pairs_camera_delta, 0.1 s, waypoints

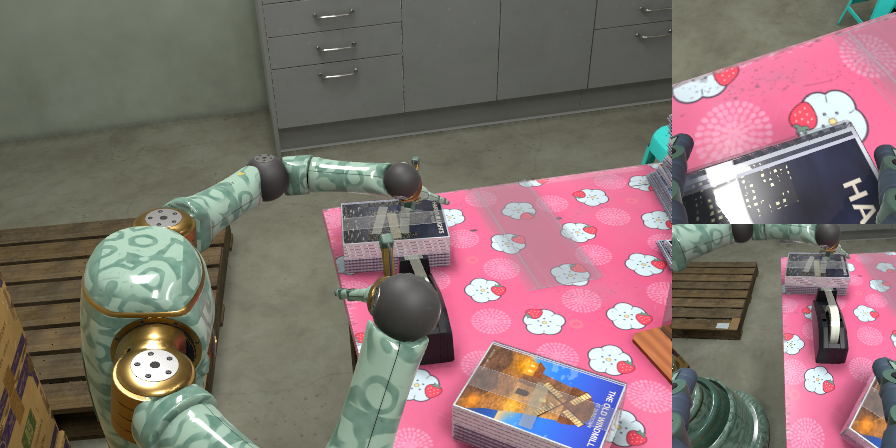R 54 75 911, -8 -4 100, 99 -16 7, 83, tips 0 -50 96, 0 49 97. L 173 -50 1545, 31 16 94, 94 13 -33, 83, tips 0 51 96, 0 -50 97. Camera 873, -7 -84 -54

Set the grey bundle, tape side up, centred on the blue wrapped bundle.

R: position x=+0 y=+0 z=+0 | L: position x=+1 y=-32 z=-17 rotation rx=-0.1 ry=-0.4 rz=+0.2 thumb thumb_x=+0 thumb_y=-1 thumb_z=+1 index index_x=+0 index_y=+0 index_z=+0
